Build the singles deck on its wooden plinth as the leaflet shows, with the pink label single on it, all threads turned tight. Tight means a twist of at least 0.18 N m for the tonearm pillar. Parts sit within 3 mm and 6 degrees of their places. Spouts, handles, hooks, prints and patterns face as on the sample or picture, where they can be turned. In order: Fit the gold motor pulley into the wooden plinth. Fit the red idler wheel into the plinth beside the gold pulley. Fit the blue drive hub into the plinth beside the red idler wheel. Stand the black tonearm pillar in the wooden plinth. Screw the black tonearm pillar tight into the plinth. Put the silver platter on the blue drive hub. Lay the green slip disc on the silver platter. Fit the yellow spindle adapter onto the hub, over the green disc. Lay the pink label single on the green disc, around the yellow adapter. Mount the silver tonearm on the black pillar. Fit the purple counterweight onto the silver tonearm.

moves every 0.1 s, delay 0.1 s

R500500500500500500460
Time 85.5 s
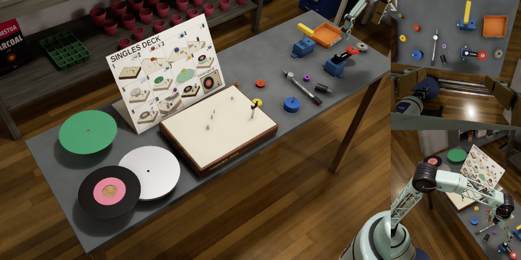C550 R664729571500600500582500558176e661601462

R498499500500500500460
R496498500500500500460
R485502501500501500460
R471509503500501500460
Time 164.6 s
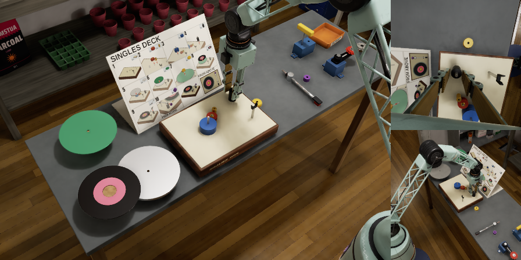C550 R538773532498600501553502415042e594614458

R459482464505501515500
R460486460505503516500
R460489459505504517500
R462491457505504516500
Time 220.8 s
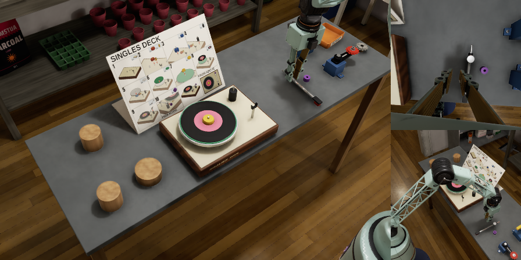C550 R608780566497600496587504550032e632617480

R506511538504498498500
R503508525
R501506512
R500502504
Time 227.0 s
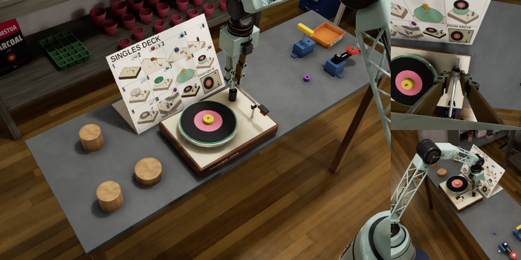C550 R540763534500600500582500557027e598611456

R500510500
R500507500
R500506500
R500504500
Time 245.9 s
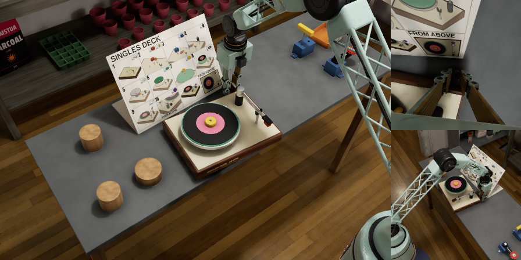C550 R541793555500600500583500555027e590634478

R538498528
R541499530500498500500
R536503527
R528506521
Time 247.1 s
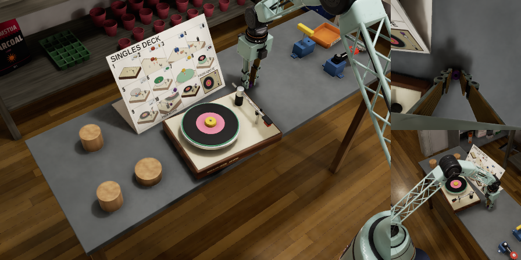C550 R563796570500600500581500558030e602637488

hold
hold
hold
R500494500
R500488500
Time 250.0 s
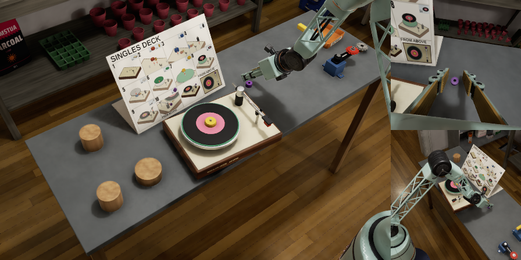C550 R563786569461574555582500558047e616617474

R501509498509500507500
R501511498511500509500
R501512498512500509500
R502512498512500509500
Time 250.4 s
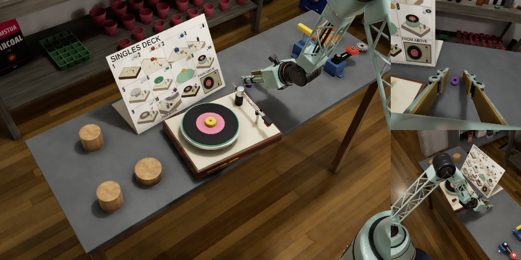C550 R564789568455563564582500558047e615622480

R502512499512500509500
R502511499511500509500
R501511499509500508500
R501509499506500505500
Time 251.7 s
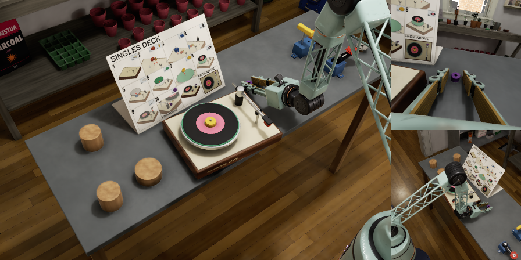C550 R564796567448542574582500558045e611643497

hold
hold
hold
R500500500500500500494
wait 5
R499494500
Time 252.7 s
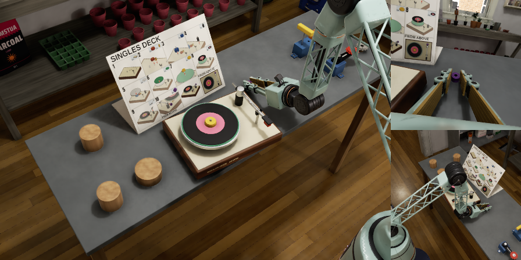C550 R564796567448542574582500558026e611643497

R497487500499500499500
R493482499495500495500
R489481499491500491500
R487483498487500487500
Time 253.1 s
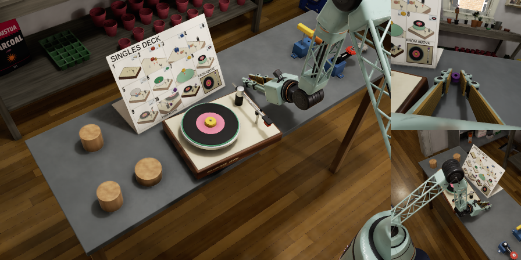C550 R562791567449546573582499558026e611637492

R487484497486501486500
R487486496485502486500
R487487496485502486500
R488488495484502487500
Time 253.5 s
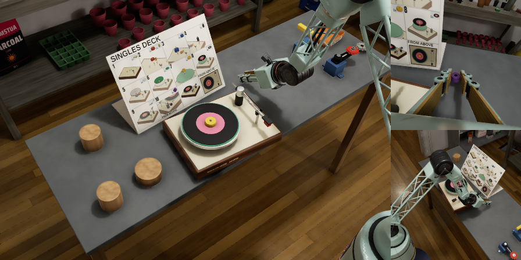C550 R557785566460568562582496557026e610621476

R488488494484502487500
R489489494485503488500
R488490493485503489500
R489490493485503489500
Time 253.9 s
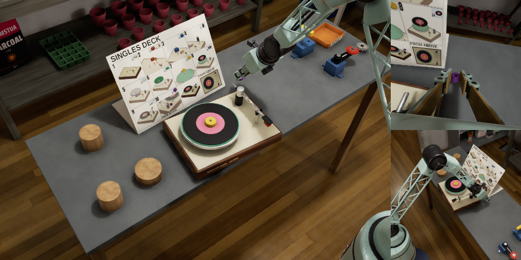C550 R551780564475585545583495556026e607613465

R489491492484503489500
R489492492484503490500
R490492492484503491500
R491492491484503491500
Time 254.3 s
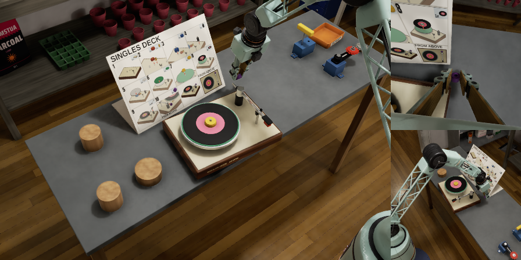C550 R547776561489596525585496553026e602615465

R492492491483503491500
R492494491483503491500
R492494491483502491500
R493495490483502491500
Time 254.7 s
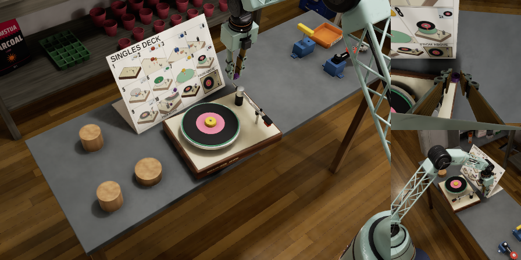C550 R543772558502600502586498550026e596623471

R493495490483502491500
R493495489482502491500
R493495487482502491500
R493496484484501491500
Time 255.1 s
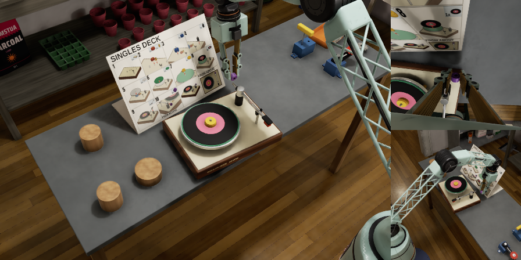C550 R539768553513597478588499548026e588637480

R493497482487499493500
R494500486492499496500
R497504492496500498500
R500505496498500499500
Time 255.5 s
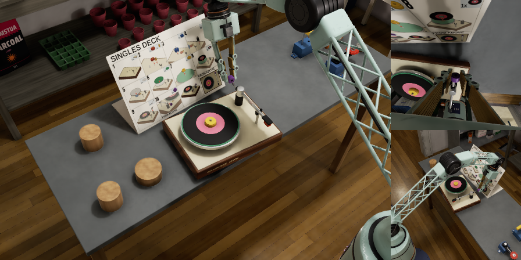C550 R536767547520591465587500549026e582648485

hold
hold
R500501501
hold
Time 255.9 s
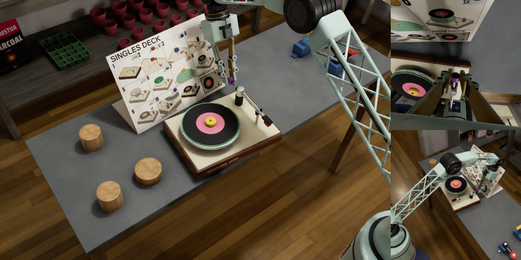C550 R536768547521591463587500549026e581650486

hold
hold
R501499498
R501499497
R502499496
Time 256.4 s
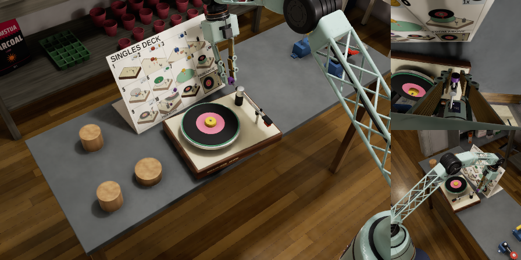C550 R536768546521591463587500549026e581650486

R502500496
R503500495
R503500496
R502500496
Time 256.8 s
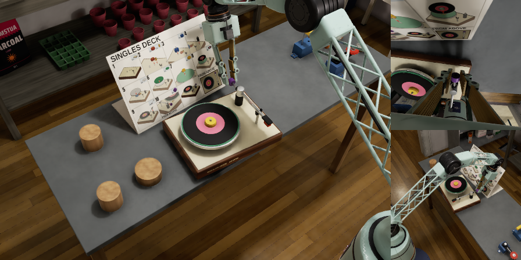C550 R537768545521591464587500549026e581648485

R502500497
R502500497
hold
hold
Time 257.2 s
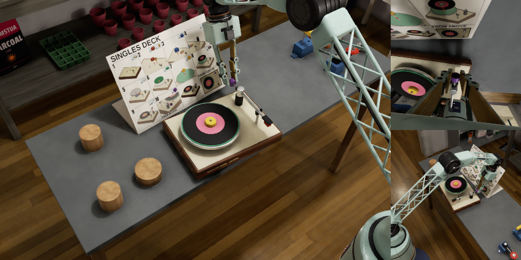C550 R538768544520591464587500549026e582646484

hold
R502500497
R502500496
R503500495
hold
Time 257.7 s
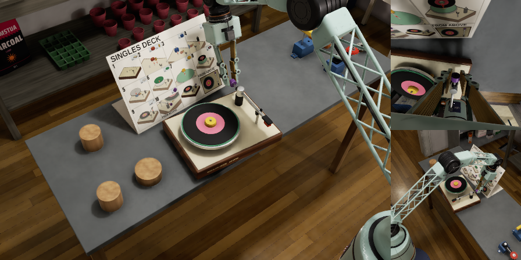C550 R538768543520591464587500549026e582646484

R502500496
hold
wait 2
R502500496
R504500494
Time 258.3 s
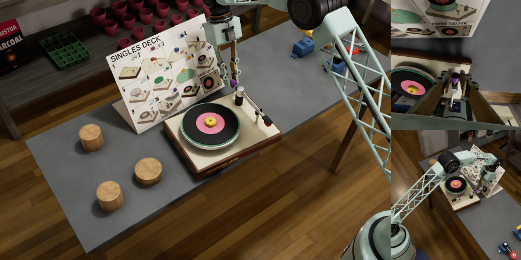C550 R538768543520591464587500549026e582645483

R505500492
R504500492
R504500493
R504500493
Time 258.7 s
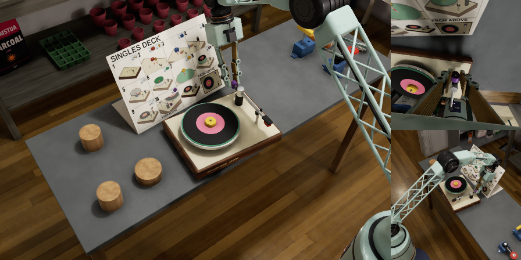C550 R539768541520591464587500549026e583643482

R504500493
R504500493
R503500494
R503500495
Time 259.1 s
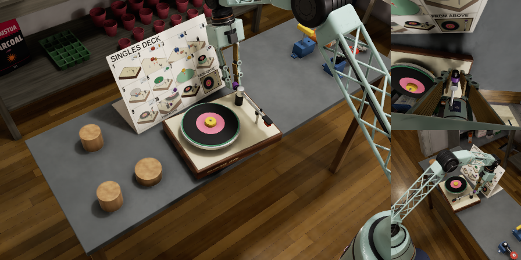C550 R540768539520591464587500549026e584641481

hold
hold
hold
R501500497
R502500496
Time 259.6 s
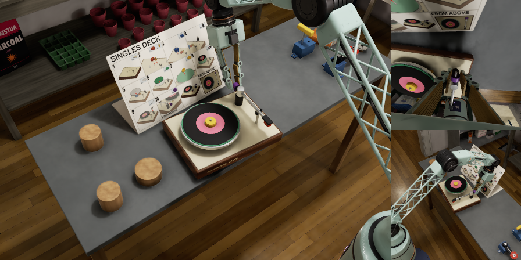C550 R541768538520591464587500549026e584640481

hold
hold
hold
R502501496499500499516
hold
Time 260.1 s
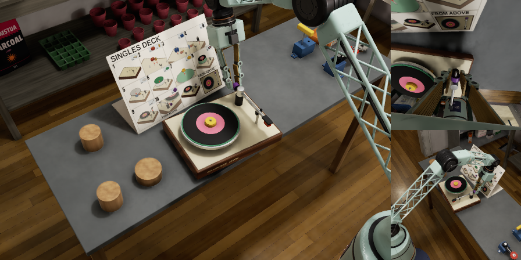C550 R541768538520591464587500549026e584640480

hold
hold
hold
hold
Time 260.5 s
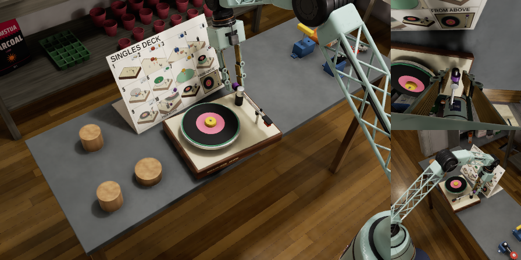C550 R541768537521591464587499549043e584640480

hold
hold
R498493503
R496484506
R495473509
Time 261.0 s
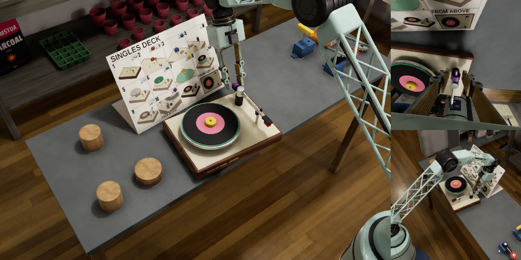C550 R541767538521591464587500549043e584640480

R495468509
R496474507
R498484503
R499494501499500500500
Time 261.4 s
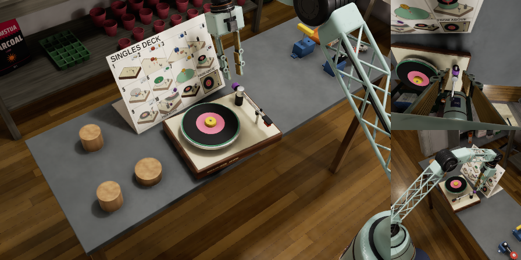C550 R539755541521591464587500549043e585639480

hold
R500500501
hold
hold
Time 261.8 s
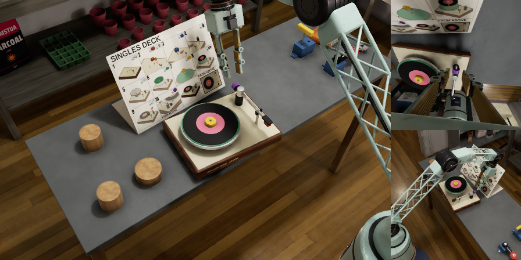C550 R539754541521591463587500549043e585640480

hold
hold
hold
hold
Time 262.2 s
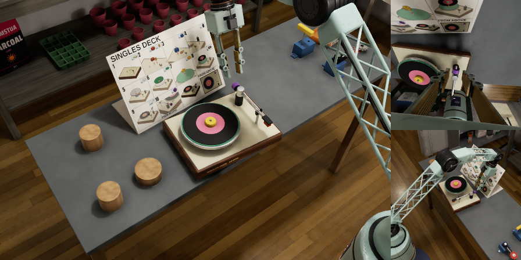C550 R539754541521591463587500549043e585640480

hold
hold
hold
hold
